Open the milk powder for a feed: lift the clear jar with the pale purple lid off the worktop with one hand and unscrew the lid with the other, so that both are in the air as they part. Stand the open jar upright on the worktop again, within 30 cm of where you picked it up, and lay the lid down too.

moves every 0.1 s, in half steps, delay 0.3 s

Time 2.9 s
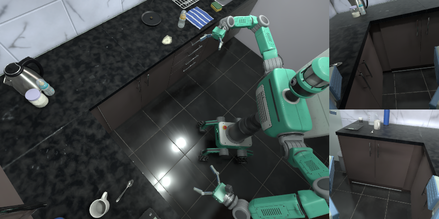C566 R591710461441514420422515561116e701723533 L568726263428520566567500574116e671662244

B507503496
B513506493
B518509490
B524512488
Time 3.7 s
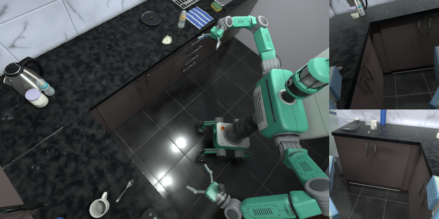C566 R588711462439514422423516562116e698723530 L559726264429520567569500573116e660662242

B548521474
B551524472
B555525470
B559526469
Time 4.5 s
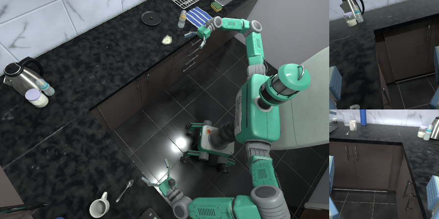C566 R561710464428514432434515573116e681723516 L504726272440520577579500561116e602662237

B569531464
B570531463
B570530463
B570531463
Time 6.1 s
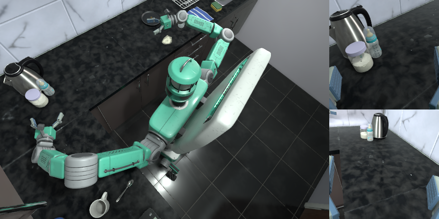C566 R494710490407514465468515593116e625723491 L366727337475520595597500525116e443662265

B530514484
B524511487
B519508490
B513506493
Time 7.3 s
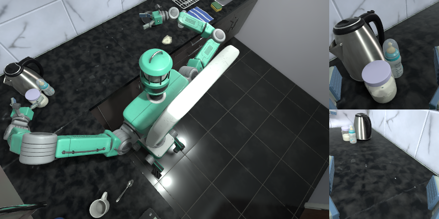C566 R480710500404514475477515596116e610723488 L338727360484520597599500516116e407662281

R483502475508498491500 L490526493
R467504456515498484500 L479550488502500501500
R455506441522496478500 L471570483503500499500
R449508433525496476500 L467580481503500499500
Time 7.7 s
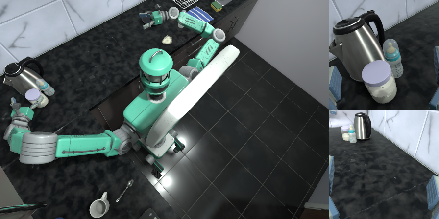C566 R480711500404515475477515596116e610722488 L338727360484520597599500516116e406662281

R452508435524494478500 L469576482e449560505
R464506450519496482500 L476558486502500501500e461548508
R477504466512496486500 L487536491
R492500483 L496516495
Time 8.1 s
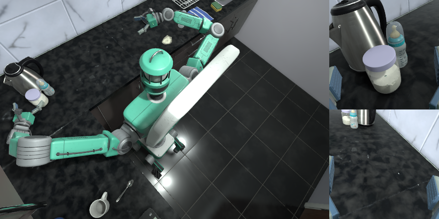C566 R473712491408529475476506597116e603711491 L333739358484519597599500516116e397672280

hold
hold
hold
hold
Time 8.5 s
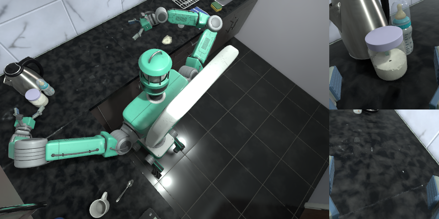C566 R465714481413543477473498596116e597700491 L328751355485518597599500515116e392680280

hold
R504496498 L503494499
R506494499 L504492501
hold
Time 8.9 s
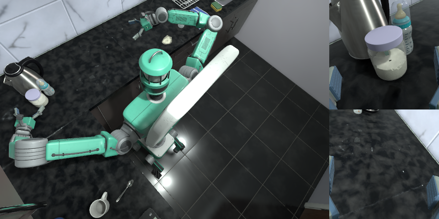C566 R465714481413543476473498596116e597700491 L328751356485518597599500516116e392680280

hold
hold
L501506510
L498516525
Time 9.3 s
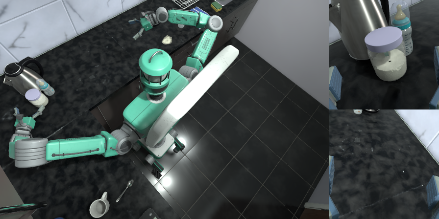C566 R466714481413543476473498596116e597700491 L329750356485518597599500516116e392679280

L493528551
L490538570
L490540577
L490532573500500500481
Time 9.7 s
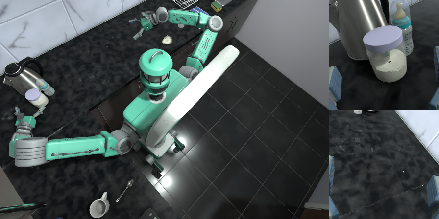C566 R466714481413543476473498596116e597700491 L328752358485518597599500516116e391681281

L493520558e480524549
L498510539e487514537
L500502519e494508520
Le496506509
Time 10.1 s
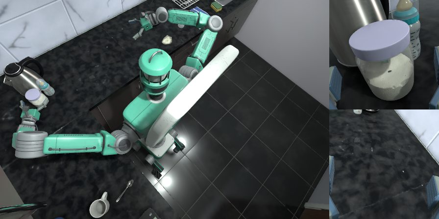C566 R465714481413543477473498596116e597700491 L325760373485518597599500515116e384688290

hold
L503494499502500501460
L503496499500500500460
L501496498500500500460
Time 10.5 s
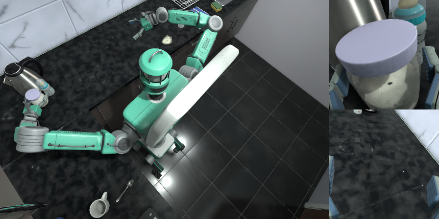C566 R466714482413543476473498596116e597700491 L325762379485518597599500515097e383690295

L501496498500500500490
L502498497500500500490
L503496499500500500490
hold
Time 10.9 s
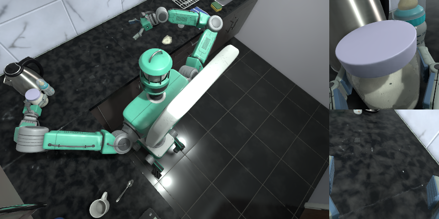C566 R466714482413543476473498596116e597700491 L325762379485518597599500515085e383690295

hold
hold
hold
R494498487505500496483 L505482496
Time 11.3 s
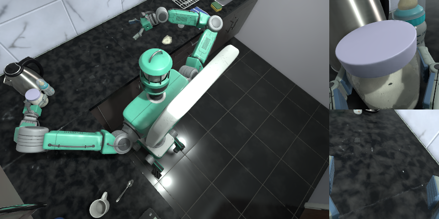C566 R466714481413543476473498596116e597700491 L325762379485518597599500515085e383690295

R483502475511498491500 L509464489
R469504453515494484500 L523444472500504500500
R458506441520492477500e426416489 L541436453500510500500e534450467
R450508431522490474500 L564446439500518500500e537450462
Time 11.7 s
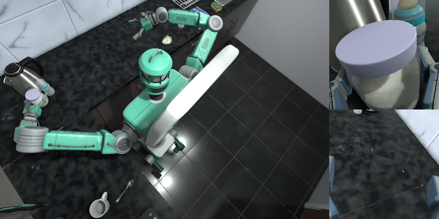C566 R466714481413543477473498596116e597699491 L325762379485518597599500515085e383689294

R448510430522488474500 L583466440500524500500e534460463
R450510431522488474500 L599482470500528500500
R451508432522488474500 L609488510500528500500
R450510434522486474500 L610492544497528501500
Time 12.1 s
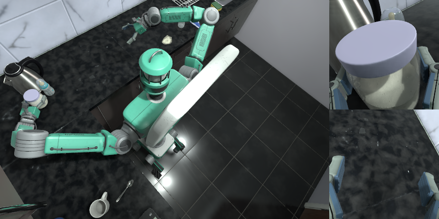C566 R456716470422560479467489594099e583683488 L333750370491518598600500509085e390679287

R450510434520484473500e389452458 L605494562497528501500e505482539
R451510436518484473500e389466458 L601496572500530500500e497488551
R451508436518486473500e389474453 L599496575500528500500
R452508435518484473500 L598494572500528500500
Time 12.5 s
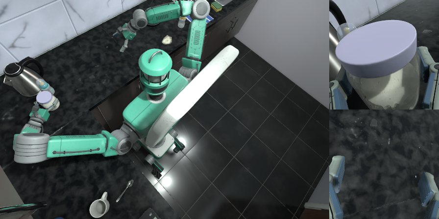C566 R447718457436575483457483589099e562666479 L351748368507519598600500493085e395673284

R454508431516484472500 L598494569500528500500
R451508432513482473500 L598496572500528500500
R450508434513482473500e388510438 L598498572500526500500e498500568
R450508434513482473500e387520435 L598496572500526500500e499500574
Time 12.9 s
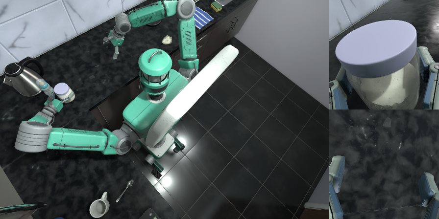C566 R434721442457589489442482579099e539659469 L374748385528519594596500471085e395671294

R452508435513482473500e390528430 L597496571503526499500e501504575
R455508434512482472500e392538424 L592496568503526499500
R457508438509484472500e399546421 L582496561501522498500
R465506451506486480500e421542434 L563494546500518500500
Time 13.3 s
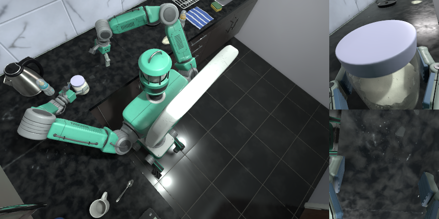C566 R424723429475597493430487571099e516660455 L391748398544519588589500455085e395670307

R479502467504490486500e444534454 L543496529500512500500
R494498484e470520476 L524496514
R501498496
hold
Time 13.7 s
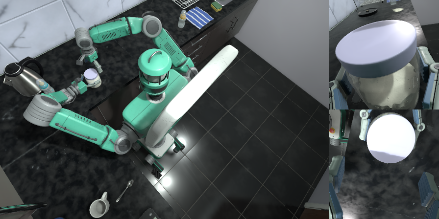C566 R413725415497600499420499560099e497668440 L410748412560518578580500439085e397671320

hold
hold
hold
hold
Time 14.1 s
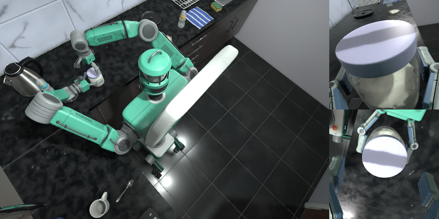C566 R412726413500600500419500558099e494670437 L413748414561518577578500438085e397671322

hold
hold
R504508501
R504520501
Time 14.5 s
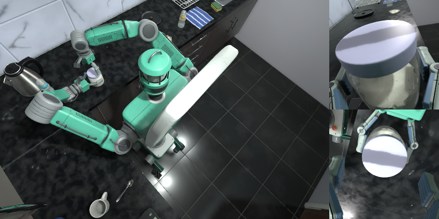C566 R412726413500600500419500558099e494670437 L413748414561518577578500438085e397671322

R503534499
R502544501500500500489
R503540499
R503528499
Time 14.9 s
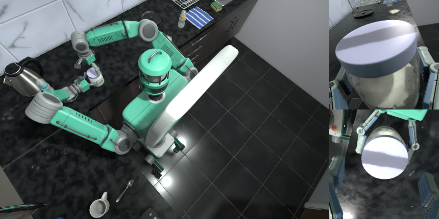C566 R412727413500600500419500558099e494670438 L413748414561518577578500438085e397671322

hold
R504502501
hold
R504496501500500500460
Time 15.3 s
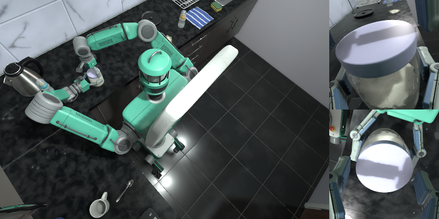C566 R412736413500600500419500558088e493672438 L413748414561518577578500438085e397671322

R503496499500500500460e492510504
R503496499500500500460e492510504
R503498499500500500490e494508501
R504498501500500500490e496508499
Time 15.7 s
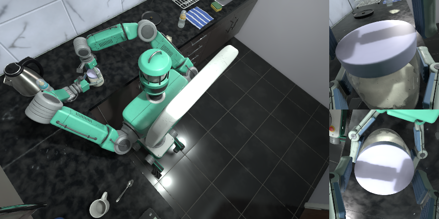C566 R412737413500600500419500558084e493672438 L413748414561518577578500438085e397671322

R506496499500500500490
hold
hold
R503498499
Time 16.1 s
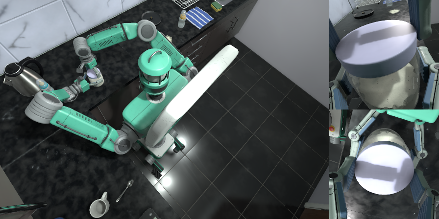C566 R412737413500600500419500558076e492672439 L413748414561518577578500438085e397671322

hold
hold
hold
R504496501500478500500
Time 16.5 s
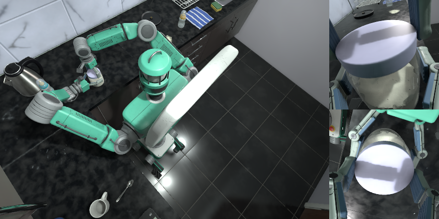C566 R412737413500600500419500558076e492672439 L413748414561518577578500438085e397671322

R504496501500452500500
R506496499500418500500e490522519
R504496498500396500500
R504498501500388500500e486532524
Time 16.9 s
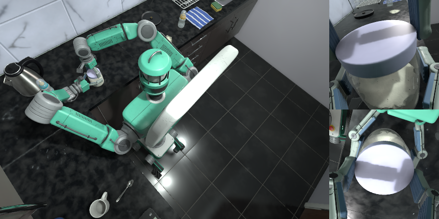C566 R412737413500600500416500555076e492672439 L412748414561518578579500439085e397671322

R504498501500386500500
R504498501500388500500
R504496501500388500500e486530517
R504496501500388500500
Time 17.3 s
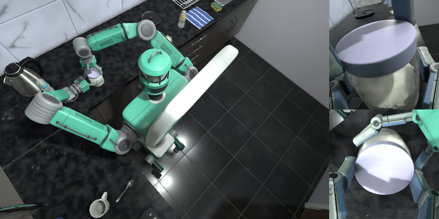C566 R412737413500600500400500491076e491676444 L413748414561518577578500438085e397671322

R504496501500388500500e485532516
R504496501501390498500
R506498499501390498500
R506498499500388500500e487528508
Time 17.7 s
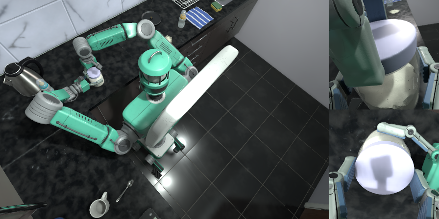C566 R412736413500600500438500422076e490681448 L413748414561518577578500438085e397671322

R504496501500388500500
R504496501500388500500e487528508
R504496501500388500500
R504498501500388500500e488526504
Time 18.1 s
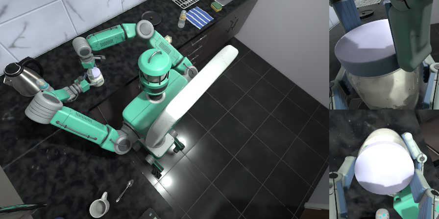C566 R412736413500600500513500401076e488686451 L413748414561518577578500438085e397671322

R504498501502388501500
R504496501502388501500e489524502
R504496501502388501500
R504496501500388500500e490522501
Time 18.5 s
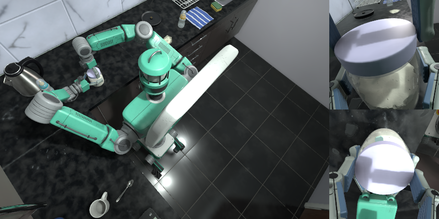C566 R412736413500600499574500433076e487690453 L413748414561518577578500438085e397671322

R503496502500388500500
R503496502502388501500e490522501 L503496499
R504496501502390501500
R504496501500398500500
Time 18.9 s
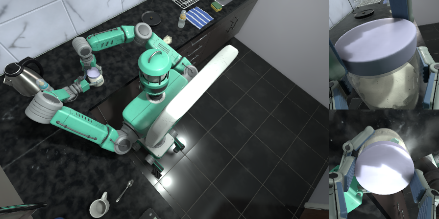C566 R412736413500600500598500518076e485694454 L413748414561518577578500438085e397671322

R503494499500408500500e500494493
R503490499500430500500
R503486499502452501500
R504490501499476502500
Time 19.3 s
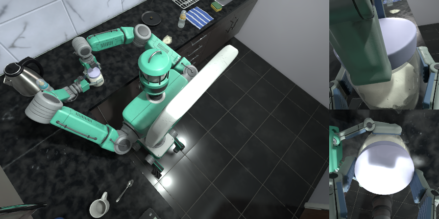C566 R412736413500600500557500582076e484697455 L413748414561518577578500438085e397671322

R504496501499492502500
hold
hold
R503496499
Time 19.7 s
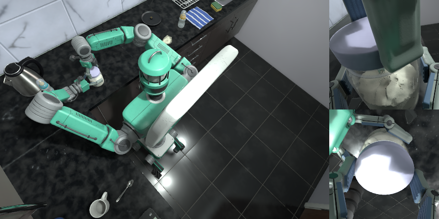C566 R412734413500600501524499597076e485695454 L413748414561518577578500438084e397671322

hold
R504492501 L503502499
R506480502 L499514497
R517470511 L491522489
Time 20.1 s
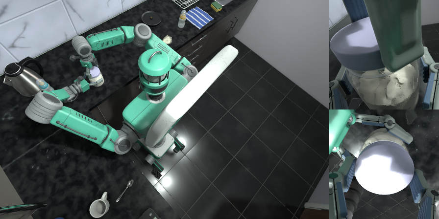C566 R412735413500600500523500597076e485695454 L413748414561518577578500438084e397671322

R538476530 L471524471
R552500544e541480551 L455520459
R549546542e536504558 L448514451
R538586530e520530549 L447510450
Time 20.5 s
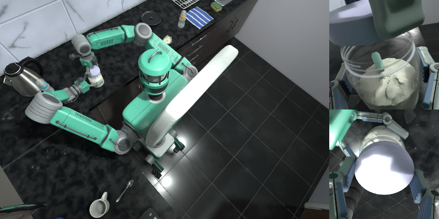C566 R413732414500600500523500597076e486694454 L412751413561518577578499438084e395673323

R522608517e503552538 L445510449
R512608508e495556526 L445510449
R508608506e491560521 L445508449
R509600504 L450510453
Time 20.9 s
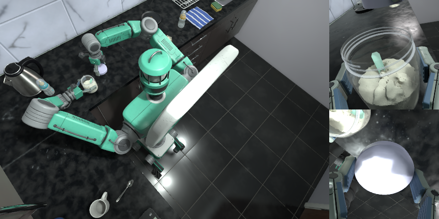C566 R422740421500600500523500597076e494694466 L401755404561518577578500438084e392676317

R509584504500500500500 L457514457
R508562503 L467518466
R505540503 L482518481
R503522502 L496514495
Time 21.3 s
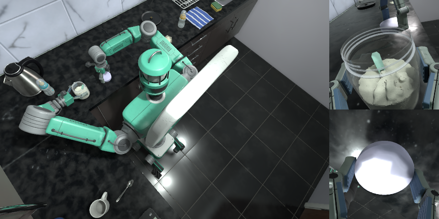C566 R423761423500600500523500597076e493705471 L390757394561518577578500438084e389679312

Re496514499
hold
L503500502
hold
